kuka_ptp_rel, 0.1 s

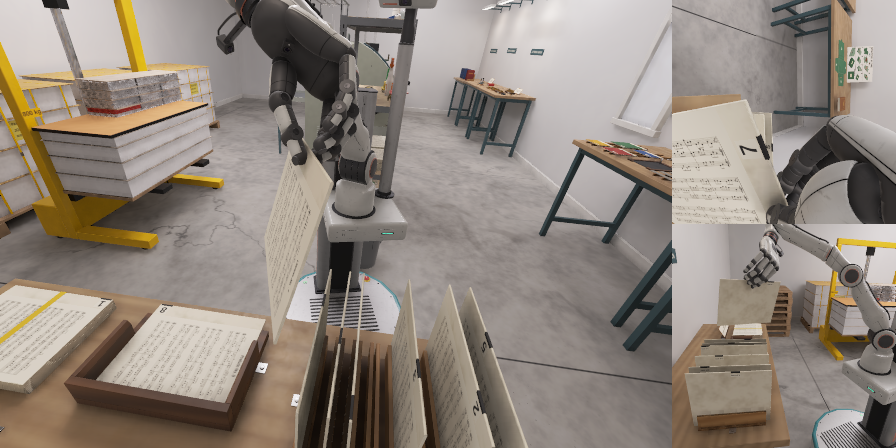R joints 34 30 38 -91 -127 87, 676 -219 481, 67 -8 -74, -15 96 -24, 0, tips 22 58 176, 31 76 178, 7 77 178, -18 72 172, -39 75 155. Torso joints 453. Camera 1087 -243 616, -85 15 -51, 14 99 5

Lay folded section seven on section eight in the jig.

PTP_REL {A1 1.56, A2 -0.81, A3 1.24, A4 0.69, A5 -2.84, A6 -3.78}
